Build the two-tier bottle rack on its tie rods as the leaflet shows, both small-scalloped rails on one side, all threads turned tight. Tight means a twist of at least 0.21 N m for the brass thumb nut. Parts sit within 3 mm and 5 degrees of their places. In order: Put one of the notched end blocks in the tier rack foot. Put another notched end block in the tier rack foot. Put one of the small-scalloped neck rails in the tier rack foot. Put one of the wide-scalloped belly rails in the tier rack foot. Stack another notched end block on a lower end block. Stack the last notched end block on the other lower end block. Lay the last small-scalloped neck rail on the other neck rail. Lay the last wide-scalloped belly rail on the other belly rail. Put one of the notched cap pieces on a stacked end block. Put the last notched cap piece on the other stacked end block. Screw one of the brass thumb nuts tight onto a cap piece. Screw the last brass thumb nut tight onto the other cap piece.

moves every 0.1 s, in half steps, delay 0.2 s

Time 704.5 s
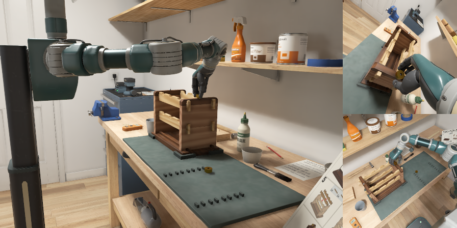C512 R529544551498600498467501594042t516519623i519577627m504575625r488573621l472576609e494502464

R493492502t501505500
R498490503t501504501i501499499
R500486503
R498480503t500501501
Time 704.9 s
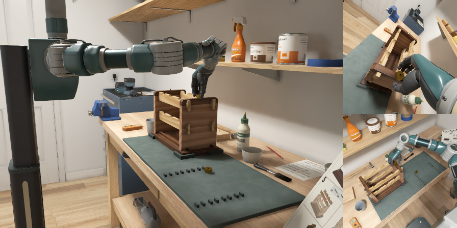C512 R529543552498600498467501594044t515517623i520576626m504576625r488576621l473578609e494502464

R496474502
R496472502
R497480500
hold
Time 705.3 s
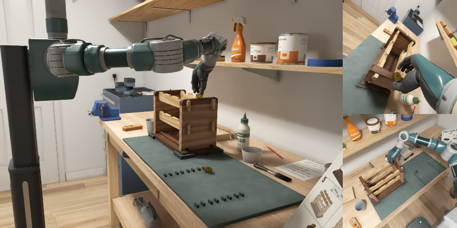C512 R529539552498600498467501594042t515518624i521575625m504575625r488576621l473578609e495500465

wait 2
R496498502
hold
R496498502500500497500
hold
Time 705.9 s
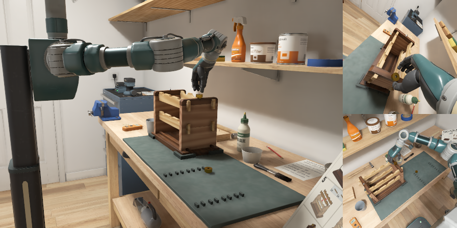C512 R529537553498600498467501594042t515518624i521575625m504575625r488576621l473578609e495499466

Rt500501500l500499500
R499506502r500497500l500497500
R498520503500498500500t501513498i500494500m500497500
R498528503t500502500i500498500m500498500
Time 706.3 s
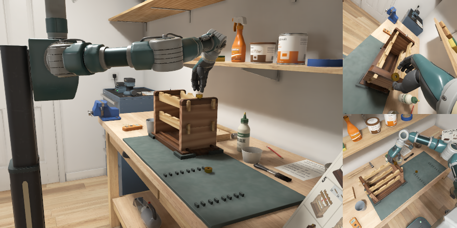C512 R529537553499600498467502594042t515519624i521575625m504575625r488576621l473577609e495499466

R498528503500498497500t500509498i500495499m500497499
R498518503t499496500i500501500m500499500
R496508502t500496501
Rt500494501
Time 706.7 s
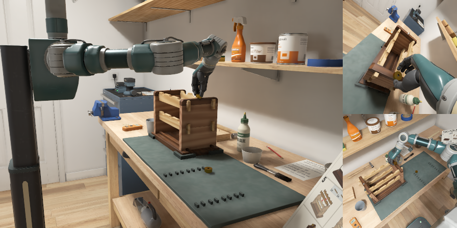C512 R529543553500600498465502594030t515526623i521570625m504573624r488573621l473575609e495502466

Rt500498500
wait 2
Rl500499500
Rt500505500i500495500m500494500r500494500l500494500
Rt500511500i500489500m500489500r500489500l500488500
Ri500489500m500489500r500488500l500488500
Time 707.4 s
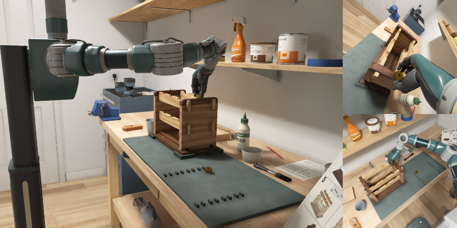C512 R529543553500600498465502594036t515521624i521572625m504572625r488573621l473574609e495502466

Rt500504500i500492500m500493500l500495500
Rt501517495i499493497m500497498r500499500
Rt504534485i499485493m500493495
Rt506544477i499479490m500490494l500501500
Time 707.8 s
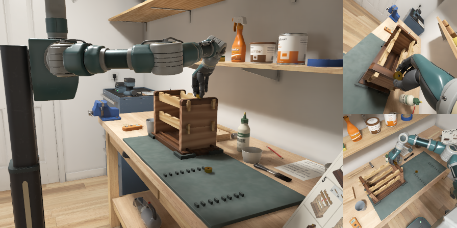C512 R529543553500600498465502594024t515526625i522565626m504564626r488560622l472563609e495502466

Rt505540479i499477490m501488494
Rt504540479i498473489m501484494r500498500l500498500
Rt504539480
hold
R496498505500500500500
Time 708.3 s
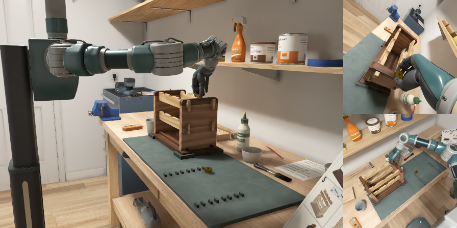C512 R529543553500600498466502594020t516531623i522566625m503566625r488561622l472563609e495502465

R496498505500510500500
R496498505500524500500e495490483
R496498505500534500500
R498498503502538501500
R499498504503540500500
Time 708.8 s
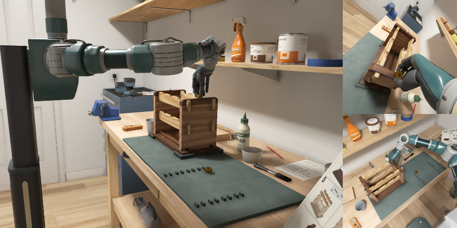C512 R529543553500600498473502596020t515530624i521566625m503565625r488560622l472561609e494501464

R499498504501540498500t509541479i498476491
R499498504500540500500
R502498504500540500500
R502498504501534498500t513541478
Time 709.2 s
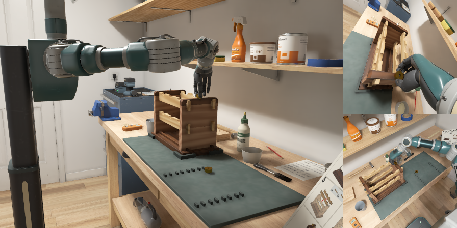C512 R529543553499600499500501600020t509530623i522564625m503566625r488560622l472561609e493500459

R503498502501524498500
R503498502501518498500t516542478e496488492
R503498502500516500500
R503498502500516500500
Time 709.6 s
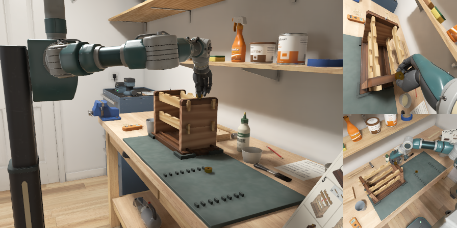C512 R528543553499600499522501598020t507530623i520563625m503566625r488560622l472561609e491498456

R503498502498514499500
R497500500500498500500t518543478
hold
R499500502
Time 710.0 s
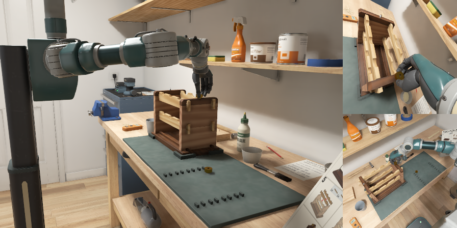C512 R528543553499600499530502595020t507530623i520563625m503566625r488560622l472561609e491496455

hold
Rt518543477
Rt514532487i500484494m501489496
R499498502t504510498i500495499m500497499
Rt499500500i499501500m500501500r500501500l500501500
Rt499499500i499502500m500501500r500502500l500502500
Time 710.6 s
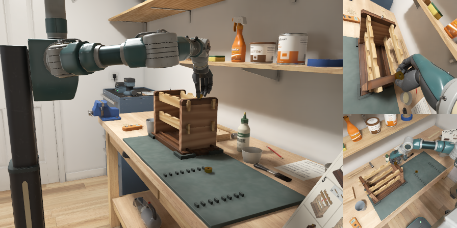C512 R528543553498600499527501596021t510529624i521563625m503566625r488560622l472561609e491497455

Rt500499500i499502500m500502500r500503500l500503500
R497498500t501499499i500502500m500502500r500503500l500503500
Rt502494500i500506500m500506500r500508500l500508500
Rt505488500i500513500m500510500r500514500l500512500
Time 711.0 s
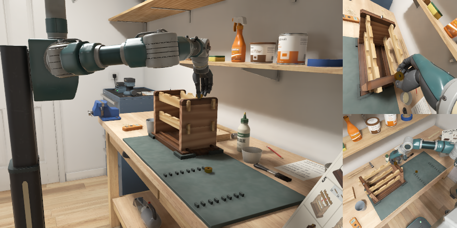C512 R529543553498600499528501596026t508526624i520566625m503568626r488562622l472564609e491497455

Rt505490501m501509500l500513500
Rt503495501i500505500m501503500r500508500
Rt502500501r500503500
Rt501501500
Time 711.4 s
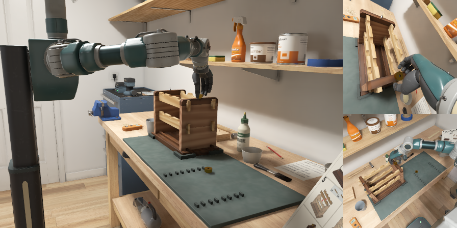C512 R528543553498600499528501596048t513515624i521578625m504578626r488576622l472578609e491497455

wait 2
R497496500
R496486502
R497476500
R497460495
R497452485
